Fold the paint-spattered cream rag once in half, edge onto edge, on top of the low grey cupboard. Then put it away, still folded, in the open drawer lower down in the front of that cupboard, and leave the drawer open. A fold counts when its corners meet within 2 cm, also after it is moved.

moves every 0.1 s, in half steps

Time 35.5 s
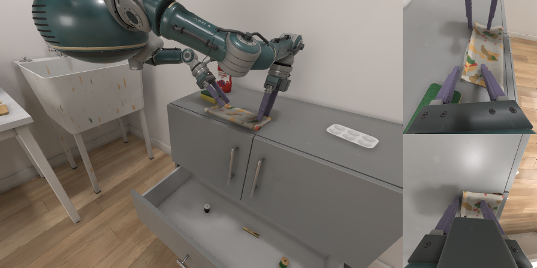C532 R559572397485599494437485424052e525515365 L529571423563566459457485411052e436528456

R500510500 L500510500
R500510500 L500510500e501496504
R500510500 L500510500e501494508
R500510500 L500510502
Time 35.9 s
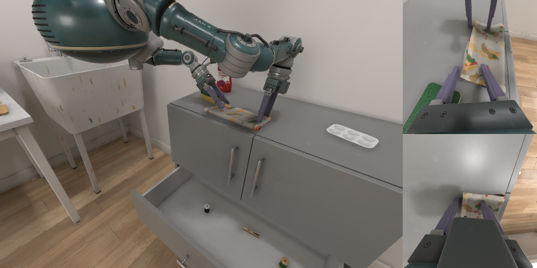C532 R559574397485599494437486424052e525515365 L529573423563566459457485411051e437528457

R500500500 L500498500
L500498500
hold
hold
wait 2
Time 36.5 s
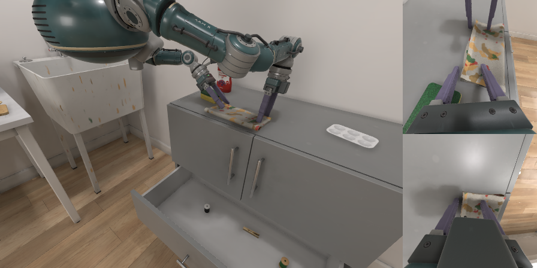C532 R559574397485599494437485424052e525516365 L529572423563566459457485411052e437528457

R500500500500500500460 L500500500500500500490
R500500500500500500460 L500504500500500500490
R500500500500500500460 L500506500500500500490
L500508500
R500500500500500500490 L500512500
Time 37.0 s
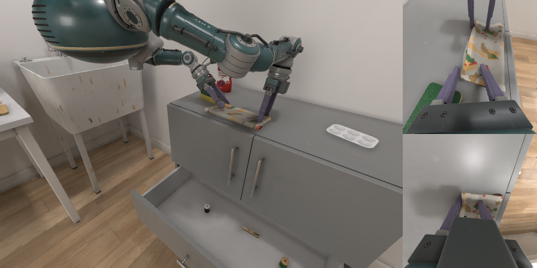C532 R559574397485599494437485424036e525516365 L529573423563566460458486411045e437528457

R500502498500500500490 L497510494498500502490
R499506496500500500490 L495508493498500502490
R499508496500500500490 L495508489498502502490
R498508496500500500490 L495508493498502502490
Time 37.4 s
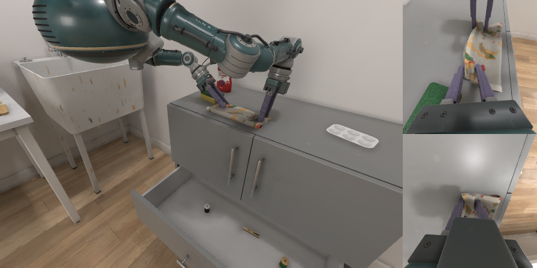C532 R559574397485599494437486424026e525516366 L529573423564566460458486410026e436528456

R498508496500500500490 L496508497498502502490
R498506496498500500490 L496508501500500502490
R498506496498500500490 L496510502502500502491
R498506500500500500490 L496510502502500502493
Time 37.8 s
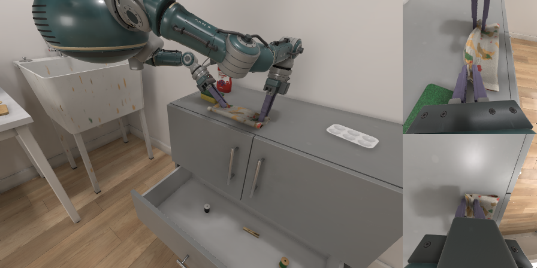C532 R559574397485599494437485424017e525516366 L529573422564565458457485411010e437528456

R500508502500500500492 L495512505502500502495
R500508502500500500493 L495512505502500504495
R498506500500498500494
R498506500502498500495
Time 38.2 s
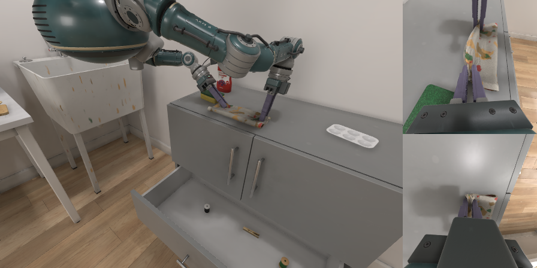C532 R559574397484598493437485424008e525516366 L530573422563565458457485411008e437528456

L495512507502498502500
R498506500500500498500
hold
hold
